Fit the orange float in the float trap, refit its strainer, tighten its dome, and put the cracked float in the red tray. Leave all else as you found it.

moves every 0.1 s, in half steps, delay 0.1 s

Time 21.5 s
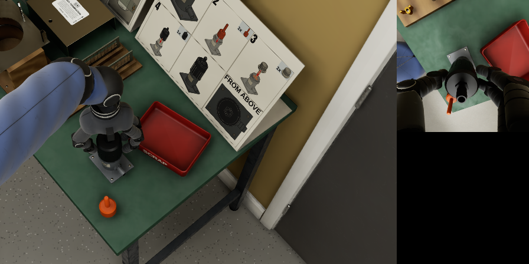C564 R475818390500600500600500506057t500458677i515537678m485538678e431677297

R496500500500612500500t500497500i500505500
R496498500498612498500
R496498500498602498500t500501500e533534490
R496498502500592500500
R498498502500592500500
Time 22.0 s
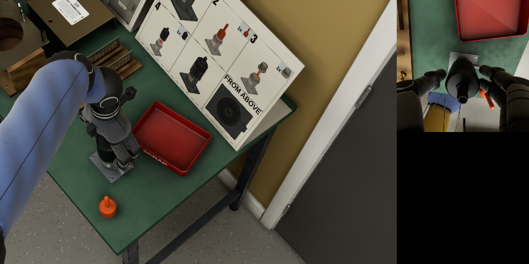C564 R475819390500600500562500421064t500456677i515542678m485542678e442685291

R498498500500602500500e533542492
R496498502498608500500
R498498502498610500500
R498498502500608500500
R496500500500608498500
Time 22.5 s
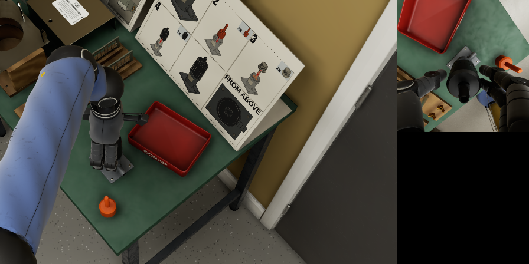C564 R475818390500600500469500405064t500456676i515542678m485542678e451696287

R496498500498606498500e524544496
R496498502498604500500
R498498502498604500500e518540501
R498500502500604500500
R496498502500602500500
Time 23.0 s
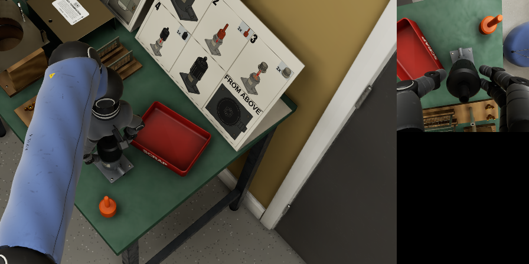C564 R475819390500600500404500472064t500456676i515542678m485542678e457706284

R498498500500602500500
R498498502498602500500e512534505
R496500502498602500500
R496498502498602498500
R496498502500602500500
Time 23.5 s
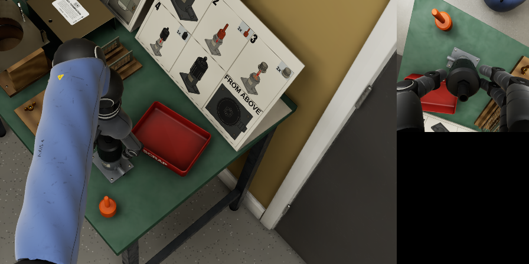C564 R475819390500600500421500561064t500456676i515542678m485542678e461715283

R498498502500602500500e510534501
R498498500500602500500
R498498500498600500500e506528504
R498498502500600500500e504518506
R498500502500598500500e500506506
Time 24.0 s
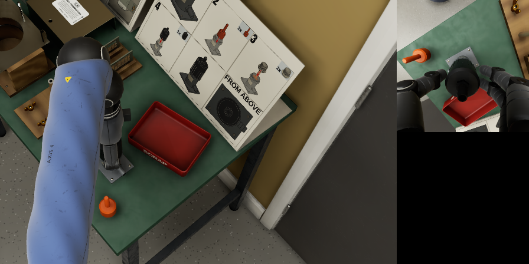C564 R475819390500600500492500600064t500456676i515542678m485542678e463721283

R496498500500598498500e500504506
R496496500498598498500e497504508
R498498500500598500500e500504506
R498498502500596500500e496492504
R498498502500590500500e486464505
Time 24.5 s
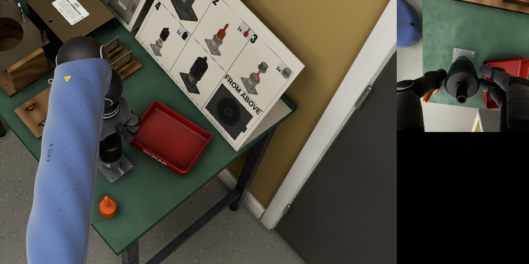C564 R475819390500600500579500561064t500456676i515542678m485542678e463721283

R496496502500570500500e479450509
R498494500500538500500
hold
hold
hold
